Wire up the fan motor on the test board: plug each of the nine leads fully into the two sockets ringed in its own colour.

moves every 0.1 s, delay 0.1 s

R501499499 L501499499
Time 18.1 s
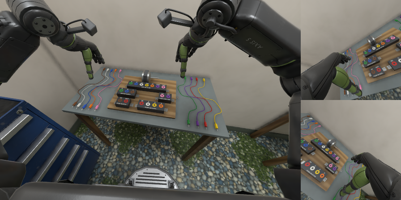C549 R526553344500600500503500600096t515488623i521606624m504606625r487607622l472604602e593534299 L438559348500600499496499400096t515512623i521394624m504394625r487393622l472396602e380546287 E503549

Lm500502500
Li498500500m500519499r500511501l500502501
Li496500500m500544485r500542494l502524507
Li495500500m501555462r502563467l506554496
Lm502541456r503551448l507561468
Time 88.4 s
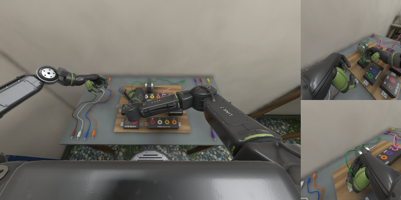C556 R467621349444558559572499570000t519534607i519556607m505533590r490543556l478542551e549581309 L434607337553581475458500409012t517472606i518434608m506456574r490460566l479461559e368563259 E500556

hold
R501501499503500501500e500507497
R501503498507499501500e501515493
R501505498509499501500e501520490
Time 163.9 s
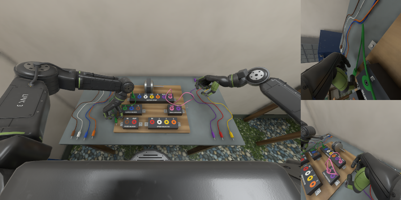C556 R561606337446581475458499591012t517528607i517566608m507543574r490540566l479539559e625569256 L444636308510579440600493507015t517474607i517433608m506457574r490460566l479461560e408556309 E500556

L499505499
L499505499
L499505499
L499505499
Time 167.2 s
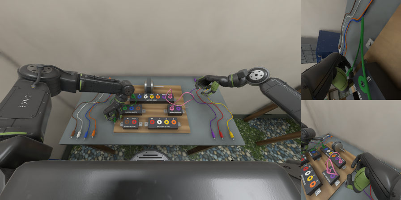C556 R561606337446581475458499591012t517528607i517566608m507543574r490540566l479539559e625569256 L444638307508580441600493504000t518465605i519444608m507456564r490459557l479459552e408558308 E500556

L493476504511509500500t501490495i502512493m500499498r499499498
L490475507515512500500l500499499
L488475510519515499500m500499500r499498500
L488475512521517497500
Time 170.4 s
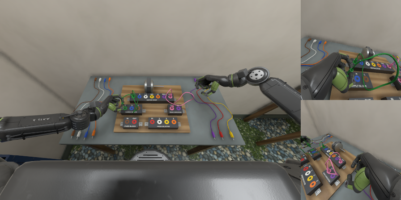C556 R561606337446581475458499591012t517528607i517566608m507543574r490540566l479539559e625570257 L458623326577561519524501403000t517465606i523445608m507455562r490456555l478458550e367560262 E500556

Lt504490495i498512492m500500501l501500501
L500500499499500499500
L500503499497500496500
L500505499495499494500t502489494i502511493e501507497
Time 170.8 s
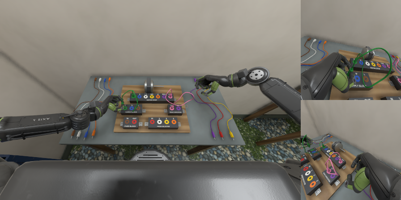C556 R561606337446581475458499591012t517528607i517566608m507543574r490540566l479539559e625570257 L458623326577561518524499403001t519466606i519444608m507455562r490456556l478458551e367560262 E500556

L500505499495499494500e500508495
L500505499495500495500e501507497
L500505499496500495500e501506498
L501504499e501506498
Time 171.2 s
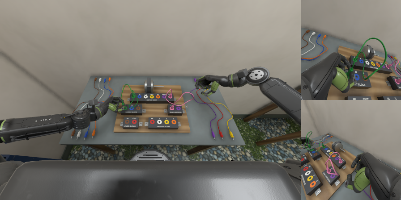C556 R561606337446581475458499591012t517528607i517566608m507543574r490540566l479539559e625570257 L458626326582555514524489403001t520466606i519444608m507455563r490456556l478458551e367563261 E500556

L500503499e502506499
L500502499e500504498
L500502499e500504498
L500502499e501504499
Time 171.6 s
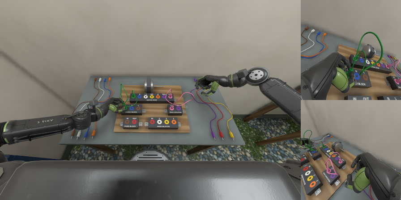C556 R561606337446581475458499591012t517528607i517566608m507543574r490540566l479539559e625570257 L459627326583554514524488404001t520466606i519444608m507455563r490456556l478458551e368565260 E500556

L500502499e501504499
L499502499e500504497
L499502499t500487493i503513492
L500499499t500483490i504516489
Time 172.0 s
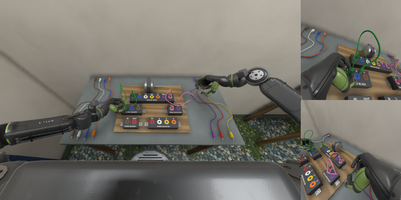C556 R561606337446581475458499591012t517528607i517566608m507543574r490540566l479539559e625570257 L459628326583554514524488404001t521466606i519444607m507455563r490456556l478458551e368567259 E500556

Li504517489
hold
hold
hold
hold
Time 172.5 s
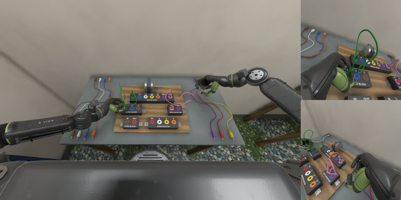C556 R561606337446581475458499591012t517528607i517566608m507543574r490540566l479539559e625570257 L459628326583554514524488404001t520465605i519444607m507455563r490456556l478458551e368567259 E500556

L500490498t499486492i503514491m500499499r500500499
L500483498500499499500t498490495i502511494
L500486499t499490495
L500494499500500500500i502512493m500500501
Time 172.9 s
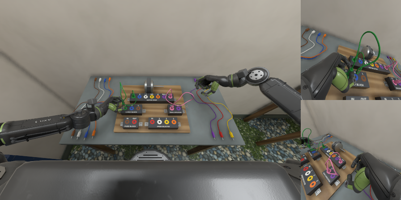C556 R561606337446581475458499591012t517528607i517566608m507543574r490540566l479539559e625570257 L459624326584553515525488404001t518465606i521444608m507454562r490456555l478458551e367565259 E500556

hold
hold
hold
hold
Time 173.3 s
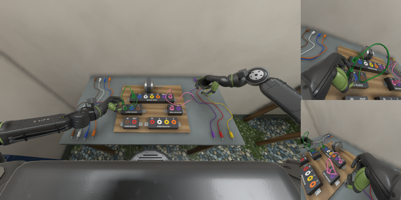C556 R561606337446581475458499591012t517528607i517566608m507543574r490540566l479539559e625570257 L459623326583553514524488404001t517465606i518444608m507454563r490456555l478458551e367564259 E500556

hold
hold
hold
hold
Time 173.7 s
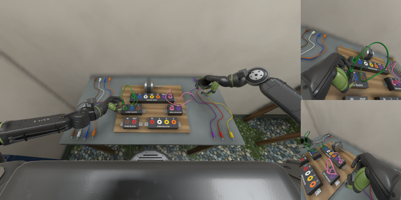C556 R561606337446581475458499591012t517528607i517566608m507543574r490540566l479539559e625570257 L459623326583553514524488404001t517465606i518444608m507454563r490456555l478458551e367564259 E500556

hold
hold
hold
hold
L500501499503500499500e500508494
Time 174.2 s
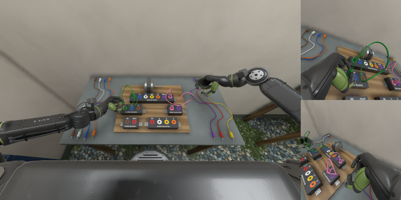C556 R561606337446581475458499591012t517528607i517566608m507543574r490540566l479539559e625570257 L459623326583553514524488404001t517465606i518444608m507454563r490456555l478458551e367564259 E500556

L500503499507500497500e501517488
L499504499509500496500
L500503499509500496500e503520486
L501502499509500496500
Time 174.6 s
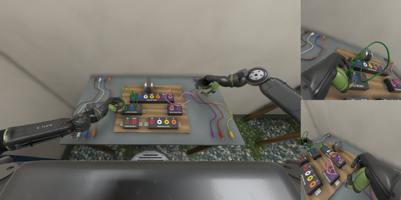C556 R561606337446581475458499591012t517528607i517566608m507543574r490540566l479539559e625570257 L459625326585548519524497403001t517465606i519444608m507454563r490456555l478458551e367570255 E500556

L501502499508500496500
L499504499505499498500
L498504499
L499503500e504510492
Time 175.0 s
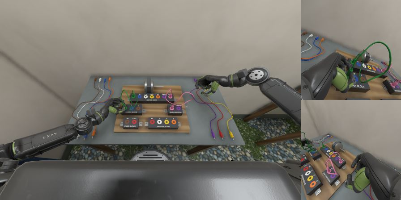C556 R561606337446581475458499591012t517528607i517566608m507543574r490540566l479539559e625570257 L459626326587543524524505403001t517465606i519444608m507454563r490456555l478458551e370580246 E500556

L500502500
L500502499
L500502499
L500502499e503507494
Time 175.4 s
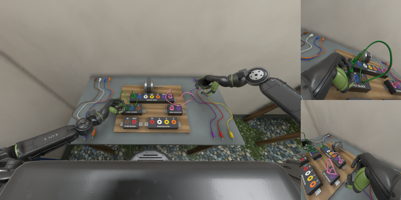C556 R561606337446581475458499591012t517528607i517566608m507543574r490540566l479539559e625570257 L459627326587543524524505403002t517465606i519444608m507454563r490456555l478458551e371583244 E500556

L500502499t502488494i503514491e504508493
Lt502485492i504516489r500501500e502504496
L500501498t502482490i504518487
Lt502480487i505520484
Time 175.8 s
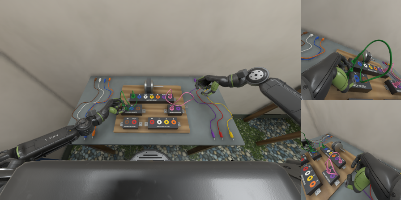C556 R561606337446581475458499591012t517528607i517566608m507543574r490540566l479539559e625570257 L459628327587543524524505403001t518465606i519444608m507454563r490457556l478458551e372585242 E500556

Lt503478485i506522482
Lt503476484i506523481
hold
hold
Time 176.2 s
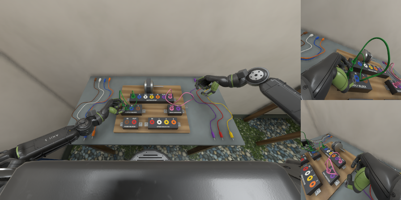C556 R561606337446581475458499591012t517528607i517566608m507543574r490540566l479539559e625570256 L459628326587543524524505403001t518465605i519444608m507454563r490457556l478458551e371585241 E500556

hold
hold
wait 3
L500503497
L500504497
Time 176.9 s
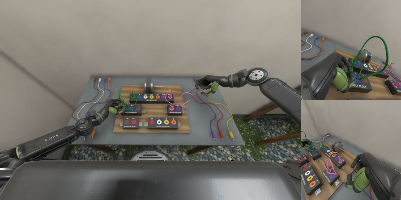C556 R560606337446581475458499591012t517528607i517566608m507543574r490540566l479539559e625569256 L458628326587543524524505403001t518465605i519444608m507454563r490457556l478458551e371585241 E500556

L501505497500500499500
L500506497
L497499498500500500500
hold
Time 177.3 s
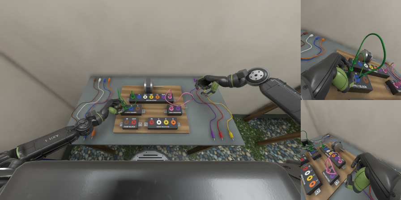C556 R560606336446580475458499591012t517528607i517566608m507543574r490540566l479539559e624569256 L458628326587544524524506403000t519465605i519444608m507454563r490457556l478458551e371586241 E500556

hold
L499501499
hold
Lt501477485i506524480
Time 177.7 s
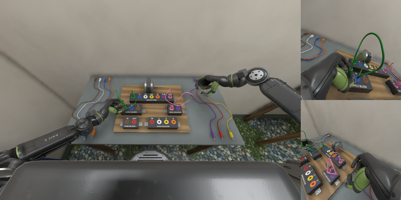C556 R560606337446581475458499591012t517528607i517566608m507543574r490540566l479539559e624570257 L458628327586544525524506403001t519465605i519444608m507454563r490457556l478458551e371585242 E500556

hold
hold
hold
hold
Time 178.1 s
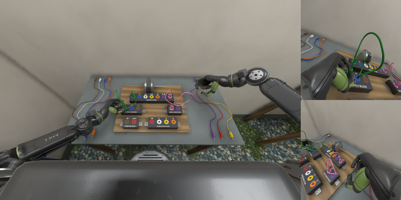C556 R560606337446581475458499591012t517528607i517566608m507543574r490540566l479539559e624570257 L458628327586544525524506403001t519465606i519444608m507454563r490457556l478458551e371585242 E500556

hold
hold
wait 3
L498501501
L498500503
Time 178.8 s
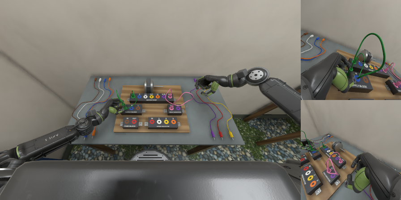C556 R560606337446581475458499591012t517528607i517566608m507543574r490540566l479539559e624570257 L458628327586544525524506403001t519465606i519444608m507454563r490457556l478458551e371585242 E500556

hold
Lt500479486i505523481r500499500
hold
Lt500477485i506524480
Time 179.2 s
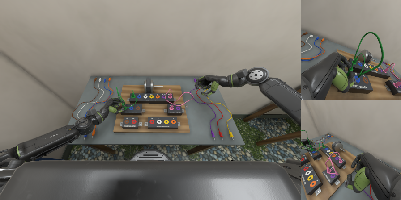C556 R560606337446581475458499591012t517528607i517566608m507543574r490540566l479539559e624570257 L458628328587544524524506403001t519465606i519444608m507454563r490457556l478458551e371585243 E500556

hold
hold
hold
L498501497
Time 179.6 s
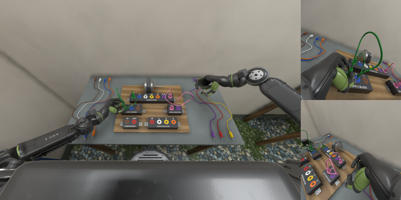C556 R561606337446581475458499591012t517528607i517566608m507543574r490540566l479539559e625570257 L458628328587544524524506403001t519465606i519444608m507454563r490456556l478458551e372585243 E500556

L499500495e502505491
L500501495e502505492
R498498498 L498499498500500500500 B500500500
hold
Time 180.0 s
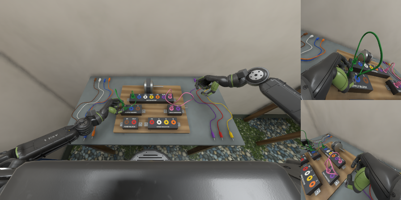C556 R560606337446580475458499591012t517528607i517566608m507543574r490540566l479539559e624570256 L458628327586544524524506403001t519465606i519444608m507454563r490456556l478458551e371585241 E500556

hold
hold
hold
L498499499
L498494499
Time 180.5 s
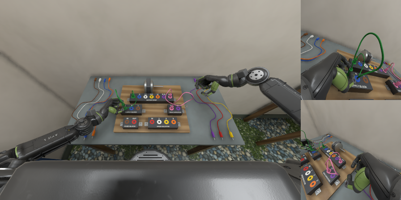C556 R561606337446581475458499591012t517528607i517566608m507543574r490540566l479539559e625570257 L458628327586544524524506403001t519465606i519444608m507454563r490456556l478458551e371585242 E500556

L498489499
L499487499t500479486i505523480
L500489499t500483490i505520484m500500499r500500499l500500499e498495500
L500492499t500488493i503516488m500500498r500499498e499498498
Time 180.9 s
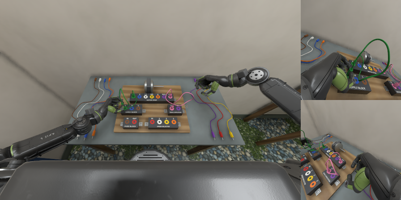C556 R561606337446581475458499591012t517528607i517566608m507543574r490540566l479539559e625570257 L458624327586544525525506403000t516464605i519444608m507454563r490456556l478458551e370582243 E500556

Lt502493497i502513492e500500499
Lr499500500
Lt504492496i502512492m500500501
hold
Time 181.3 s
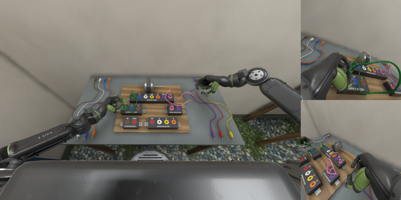C556 R561606337446581475458499591012t517528607i517566608m507543574r490540566l479539559e625570257 L458622327586545524524506403000t513465606i520445608m507454561r490456554l478458550e370581242 E500556

hold
hold
hold
L501499500
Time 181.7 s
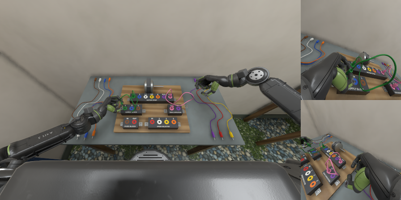C556 R561606337446581475458499591012t517528607i517566608m507543574r490540566l479539559e625570257 L458622327586544524524506403001t514465606i519444608m507454562r489456555l478458550e370581242 E500556

hold
hold
hold
L500500499499500499500
L501502499496500498500t504490495r500500501l500500501
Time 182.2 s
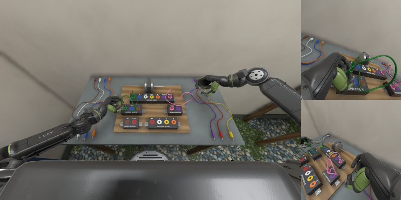C556 R561606337446581475458499591012t517528607i517566608m507543574r490540566l479539559e625570257 L458622327586544524524506403001t514465606i519444608m507454562r489456555l478458550e370581243 E500556

L501504499493500497500
L501505499492500497500
L501505499493500496500e501500503
L501505499493500496500e501502502
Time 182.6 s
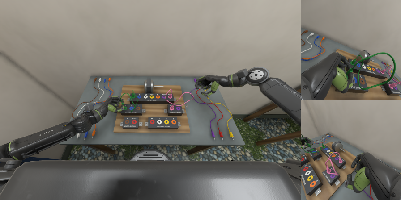C556 R561606337446581475458499591012t517528607i517566608m507543574r490540566l479539559e625570257 L459624327588543521525496403001t515465606i519444608m507454562r489456556l477458551e370580245 E500556

L501504499495500498500e501502502
L501503499e501502501
L500502499e501501500
L500503499
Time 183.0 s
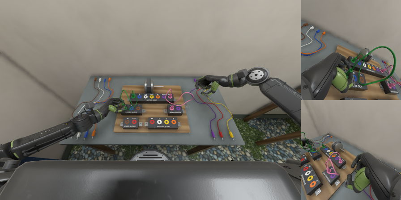C556 R561606337446581475458499591012t517528607i517566608m507543574r490540566l479539559e625570257 L459626326589541518524489404001t516466606i519444608m507454562r489456556l477458551e370581246 E500556

L500502499
L500502499
hold
L499502499
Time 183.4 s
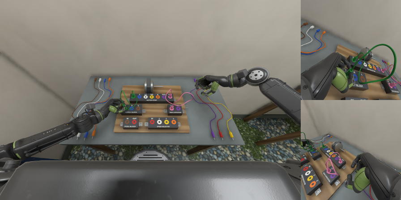C556 R561606337446581475458499591012t517528607i517566608m507543574r490540566l479539559e625570257 L460628326589541518524489404001t516466606i519444608m507454562r489456556l477458551e371582245 E500556

hold
Lt503487493i503513492m500501501
L500499499t503484491i503516489
hold
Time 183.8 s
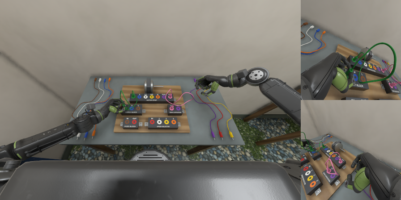C556 R561606337446581475458499591012t517528607i517566608m507543574r490540566l479539559e625570257 L459628326589541518524489404001t516466606i519444608m507455562r489456556l477458551e371583245 E500556

hold
hold
hold
hold
